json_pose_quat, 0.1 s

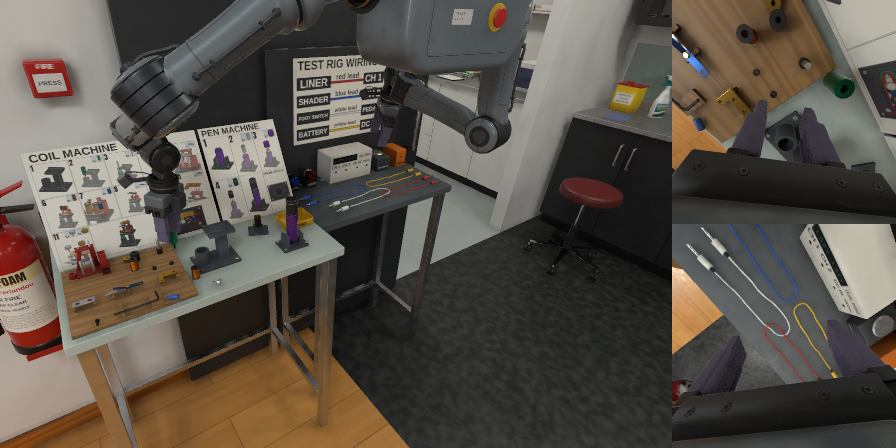R 391 -218 1098, 19 8 -98, 91 -40 14, 94. L 312 513 979, 4 6 -100, 71 -71 -2, 39. Base. Camera -601 650 1523, 70 -50 -51, -56 -83 5
{"right": {"position": [0.391, -0.218, 1.098], "rotation": [0.020, 0.831, 0.547, 0.099], "gripper": 0.094}, "left": {"position": [0.312, 0.513, 0.979], "rotation": [0.022, -0.924, -0.382, -0.029], "gripper": 0.039}, "base": [0.000, 0.000, 0.000]}

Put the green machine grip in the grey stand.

{"left": {"position": [0.331, 0.510, 0.984], "rotation": [0.021, -0.983, -0.181, -0.016]}}
